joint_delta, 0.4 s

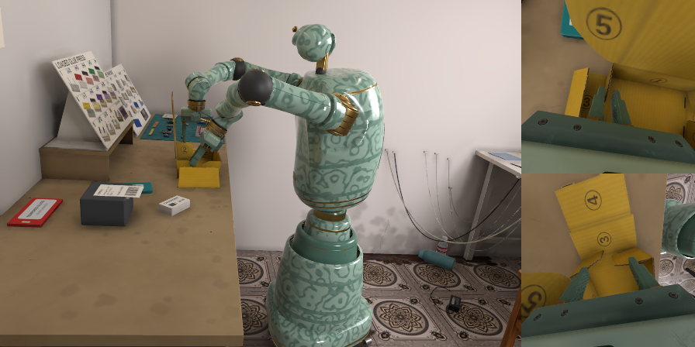R joints 114 24 -105 90 -107 96 -59, 538 -96 81, -1 1 -100, -100 -6 0, 71. L joints 123 29 -120 120 -141 79 -100, 533 122 67, 53 3 -85, 6 -100 0, 14. Torso joints 238. Base. Camera 470 1508 528, -11 -94 -33, -99 9 9

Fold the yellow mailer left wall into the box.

R489501495506493490508501 L547597561473747488303500 B500500500
